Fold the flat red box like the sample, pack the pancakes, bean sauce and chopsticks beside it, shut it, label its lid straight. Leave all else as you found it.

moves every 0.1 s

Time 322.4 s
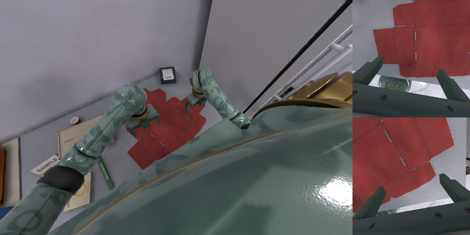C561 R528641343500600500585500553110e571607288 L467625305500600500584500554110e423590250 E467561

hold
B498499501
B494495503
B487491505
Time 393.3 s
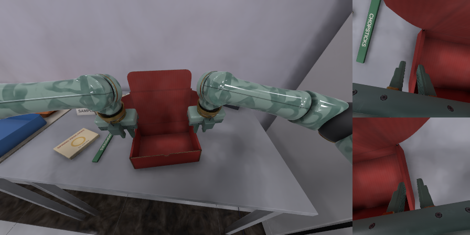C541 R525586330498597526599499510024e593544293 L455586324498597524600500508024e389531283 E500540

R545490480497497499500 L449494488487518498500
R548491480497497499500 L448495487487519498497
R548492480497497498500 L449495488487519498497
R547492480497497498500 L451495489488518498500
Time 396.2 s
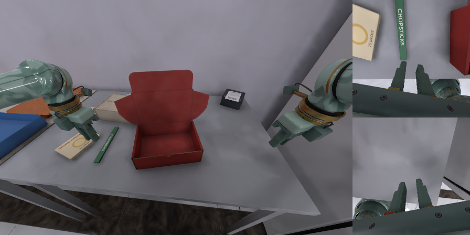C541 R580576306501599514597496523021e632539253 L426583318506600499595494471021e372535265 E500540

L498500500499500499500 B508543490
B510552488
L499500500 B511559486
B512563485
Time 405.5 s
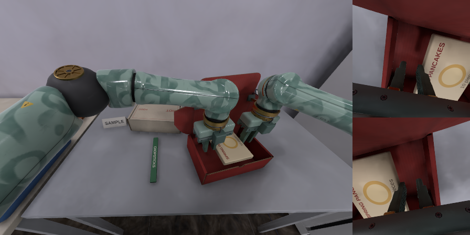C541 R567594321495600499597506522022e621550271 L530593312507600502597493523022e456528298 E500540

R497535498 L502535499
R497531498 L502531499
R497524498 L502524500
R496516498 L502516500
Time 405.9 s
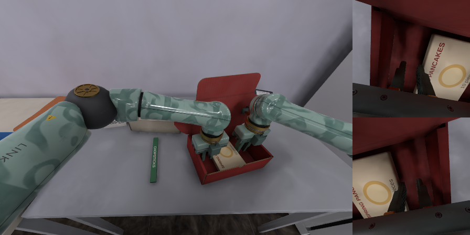C541 R568607321495600499598505522022e620557270 L530607312507600502597493523022e457537299 E500540

R496507498 L501507499
hold
hold
hold
R500499499 L499499499
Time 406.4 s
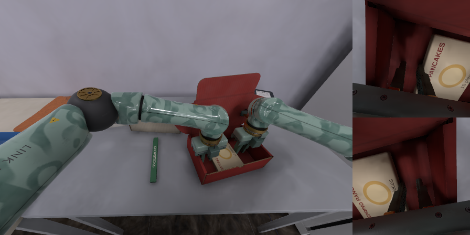C541 R568609321495600499597505522022e620558270 L530609312507600503597493523022e457538299 E500540

R503496500 L496496499
R503478500 L496478499
R502458500 L497459499
R500448499 L498450499
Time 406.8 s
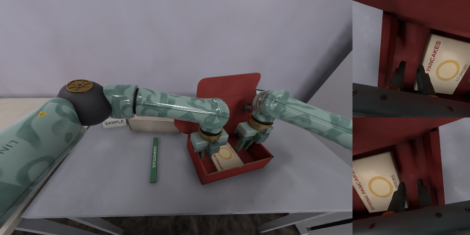C541 R568601321494600499597507522023e621553269 L529600312508600503597492523023e454532299 E500540

R502449497501500500500 L496452498
R511455488503500499500 L482461496500499501500
R521462477507500497500 L466472493500498501500
R528471467510499495500 L453485490501498501500
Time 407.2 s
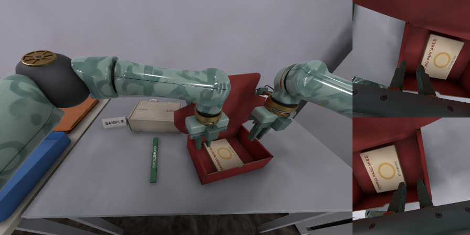C541 R573581316495600504597504522023e626543265 L522584310507600503597492524023e446521298 E500540

R530479465510499495500 L447495489501498502500
R521489476506499497500 L445500490501498502500
L444501492501498502503
L442501496501498502500e447502489
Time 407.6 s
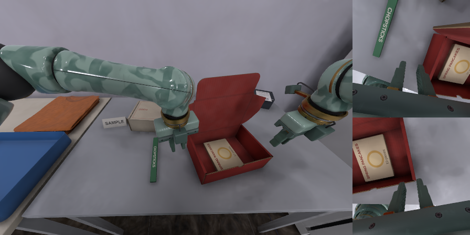C541 R581576306500599515597497523023e632541252 L502582307506600506596493527023e425517296 E500540

L442501500500498502503e449504486
L444501505500498502500e450506483
L444501511501498502505e454506480
L445501516501498502500e458508479
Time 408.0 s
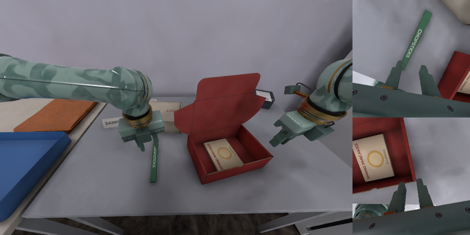C541 R581576306500599514597497524023e633541252 L479582308504600507595494529035e403519289 E500540

L446500520501498502506
L447501522501498502500
L448501524502498502506
L448501523502498502500
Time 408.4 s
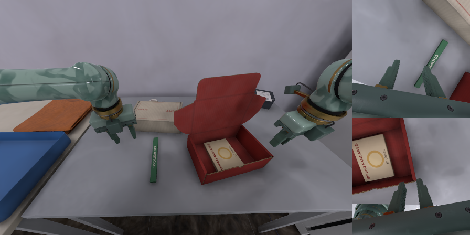C541 R581576306500599514597497524023e633541252 L454582318502599510595495532046e388523280 E500540

L448500523501498502506
L448500523501498502500
L449500523502498502506
L448500524502497502500
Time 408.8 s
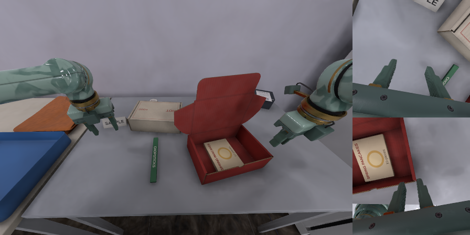C541 R581576306500599514597497524023e633541252 L432582329500599512594496535058e380528272 E500540

L448500523502497502506
L449500523502498502500
L449500523502498502506
L448500523501498502500
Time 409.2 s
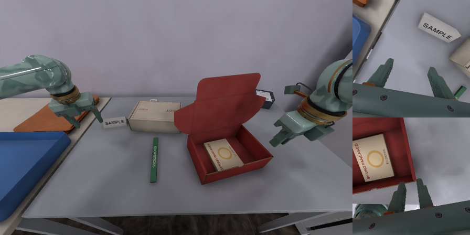C541 R581576306500599514597497524023e633541252 L410582339497599514593497538070e376531268 E500540

L449499524501498502506
L449499524502498502500
L449500524502498502506
L449500523502498502500
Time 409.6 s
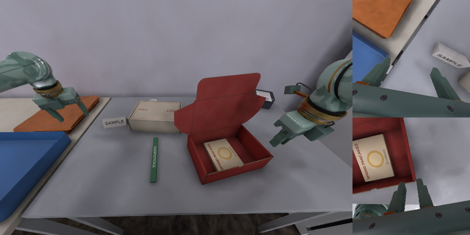C541 R581576306500599514597497524023e633541252 L388582349495599515591498540082e377533270 E500540

L453500522502498502500
L471499514
L489499505
hold
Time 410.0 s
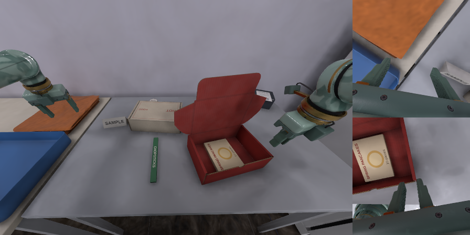C541 R581576306500599514597497524023e633541252 L375582355494599516591499542082e380534273 E500540

hold
hold
B502499494
B506499483
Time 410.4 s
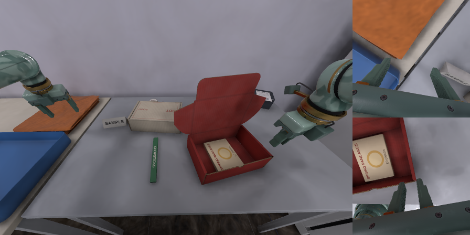C541 R581576306500599514597497524023e633541251 L375582355493598517591499542082e380534274 E500540

B510498471
B514497460
B517495451
B520495444
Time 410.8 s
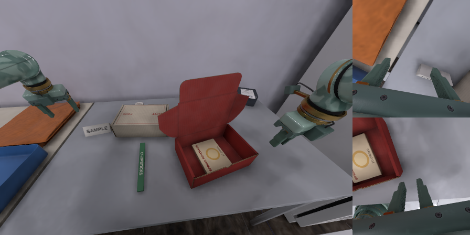C541 R581576306500599514597497524023e633541252 L375582355493598517591499542082e380534273 E500540

B521494440
B522494438
B521494439
B520495443
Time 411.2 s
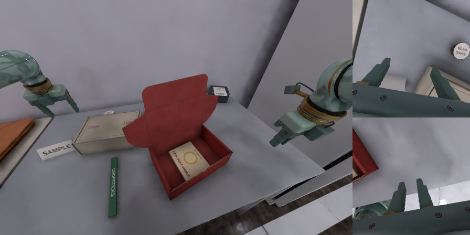C541 R581576306500599514597497524023e633541252 L375582355493598516591499542082e379534273 E500540

B517495450
B514496458
B511497468
B507499480
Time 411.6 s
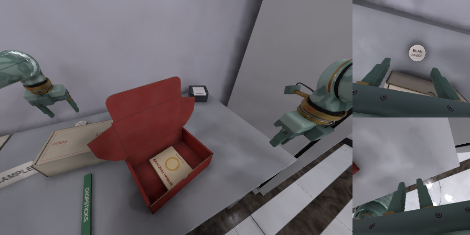C541 R581576306500599514597497524023e633541251 L375582355493598516591499542082e380534275 E500540

hold
hold
hold
hold
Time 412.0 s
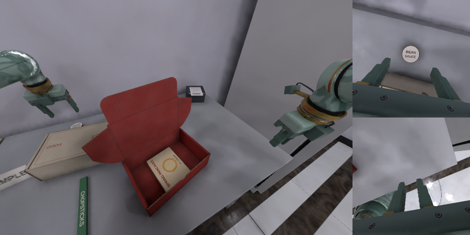C541 R581576306500599514597497524023e633541252 L375582355493598517591499542082e380534274 E500540

hold
hold
L500503500
L498521502
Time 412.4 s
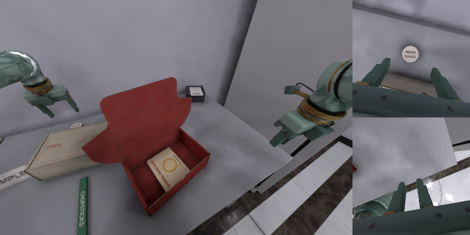C541 R581576306500599514597497524023e633541252 L375583355493598517591499542082e380535274 E500540

L497541504
L496548504
L497544503
L499536501
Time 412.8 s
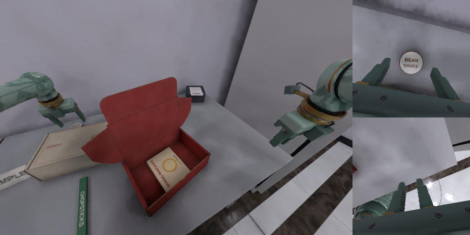C541 R581576306500599514597497524023e633541252 L374601357493598516591499542082e381542275 E500540

L500529500
L500517500
hold
hold
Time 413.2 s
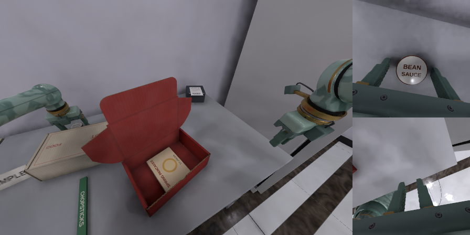C541 R581576306500599514597497524023e633541252 L374609357493598516591499542082e382546276 E500540

L500498499501499500469
hold
L500499499500500500500
hold
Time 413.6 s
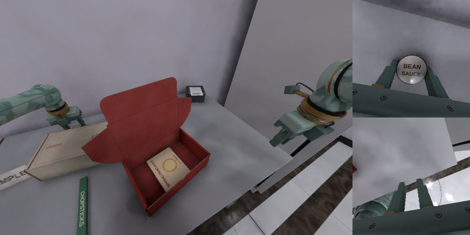C541 R581576306500599514597497524023e633541252 L374609357493598517590499543054e381546276 E500540

L500499500
hold
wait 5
L500498499
hold
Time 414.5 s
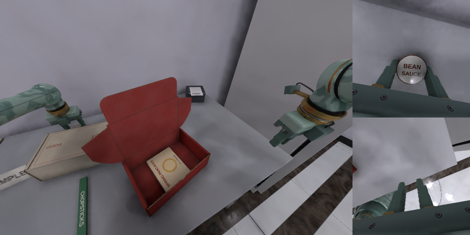C541 R581576306500599514597497524023e633541252 L374609357493598517591499542053e381546276 E500540

hold
hold
L500479500
L500459500
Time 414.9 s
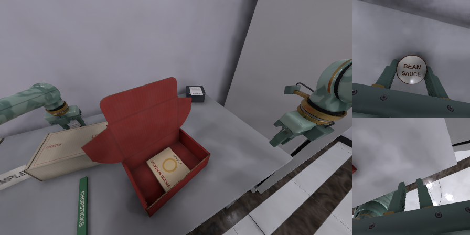C541 R581576306500599514597497524023e633541252 L374606357493598517591499542053e381545275 E500540

L501449499e498476498
L503451496
L511458488500504500500
L520467477500507500500
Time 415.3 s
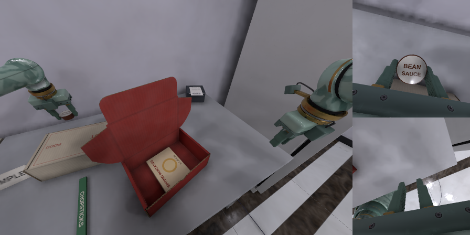C541 R581576306500599514597497524023e633540252 L375588356493598517591499542053e379536272 E500540

L528480467500510500500
L534490461499512500500
L538495458499513500500
L538496458499513499500
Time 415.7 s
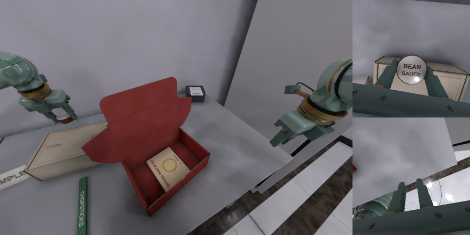C541 R581576306500599514597497524023e633541252 L387580342495598518596500527053e371534260 E500540

L538496458499513499500
L538496458499513499500
L538496458499513500500
L535496460499512499500
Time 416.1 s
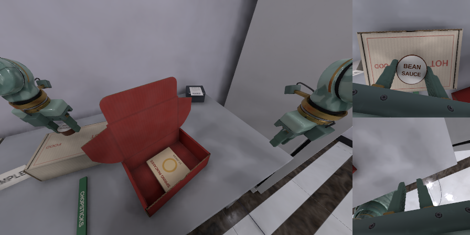C541 R581576306500599514597497524023e633541252 L405578322499598519600500507053e366535251 E500540

L522497475499507499500
L509499490
hold
hold
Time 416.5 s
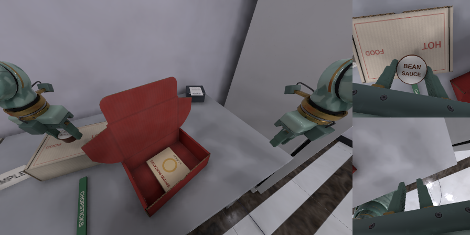C541 R581576306500599514597497524023e633540252 L410578316500598518600500500053e366535249 E500540

hold
L500500499500501500500 B499496505
B496490513
B493482522
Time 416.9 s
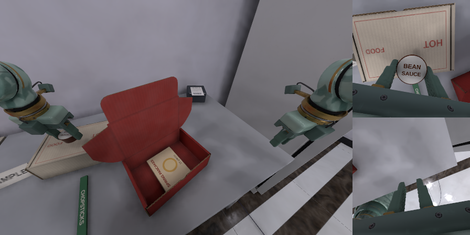C541 R581576306500599514597497524023e633540251 L410578316501598518600499500053e366535249 E500540

B491475531
B490468540
B488462547
B486457553
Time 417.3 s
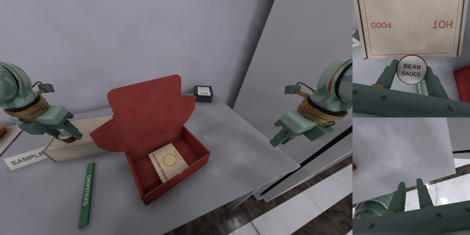C541 R581576306500599514597497524023e633540252 L410578316501598518600499500053e366535249 E500540

B485453558
B484449562
B484447565
B484446567
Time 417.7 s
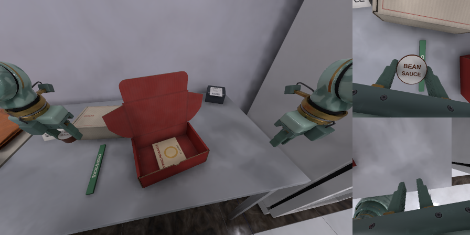C541 R581576306500599514597497524023e633541252 L410578316501598518600499500053e366535249 E500540

B484446567
B483447566
B484450562
B485453557
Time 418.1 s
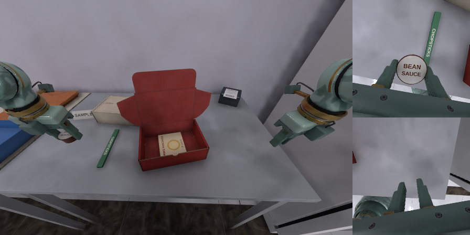C541 R581576306500599514597497524023e634541254 L410578316501598518600500500053e367535245 E500540

B487457552
B488463546
B490469539
B492476530
